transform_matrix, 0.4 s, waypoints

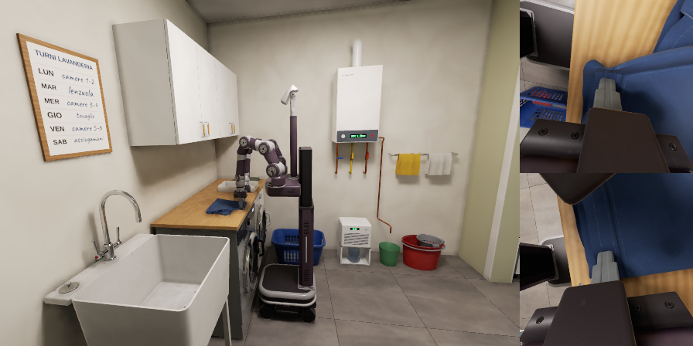R 349 -35 900, 1 52 -86, 100 0 1, 0. L 340 97 896, 1 5 -100, 100 5 1, 0. Base. Camera -83 1735 1484, 16 -97 -19, -99 -15 -3
right matrix: -0.002 1.000 0.005 0.349 0.856 -0.001 0.517 -0.035 0.517 0.006 -0.856 0.900; gripper: 0.000
left matrix: -0.047 0.999 0.011 0.340 0.998 0.046 0.050 0.097 0.050 0.013 -0.999 0.896; gripper: 0.000
base: 0.000 0.000 0.000

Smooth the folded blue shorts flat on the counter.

right matrix: -0.001 1.000 0.003 0.333 0.856 0.000 0.516 -0.035 0.516 0.003 -0.856 0.899
left matrix: -0.047 0.999 0.008 0.324 0.998 0.047 0.051 0.097 0.050 0.011 -0.999 0.894
